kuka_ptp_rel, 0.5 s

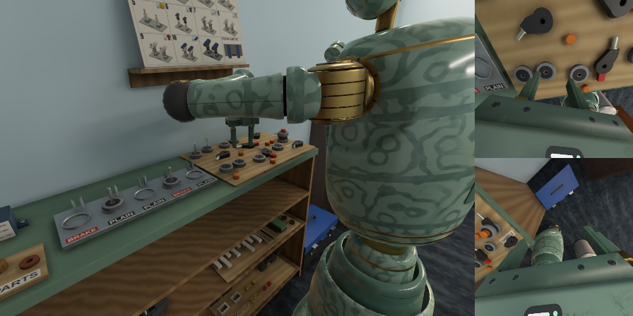R joints 138 79 -113 121 -119 119 -157, 410 -377 177, 0 0 -100, -38 -93 0, 110. L joints 98 36 -86 112 124 -114 90, 465 131 87, 0 1 -100, -41 -91 -1, 52. Torso joints 231. Base. Camera -105 662 371, 69 -61 -40, -67 -74 -2

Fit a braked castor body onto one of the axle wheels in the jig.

R: PTP_REL {A1 -0.13, A2 -0.08, A3 -0.05, A4 -0.06, A5 0.04, A6 -0.18, A7 0.09}
L: PTP_REL {A1 -2.99, A2 -17.96, A3 -1.88, A4 -8.98, A5 -4.52, A6 1.11, A7 2.68}
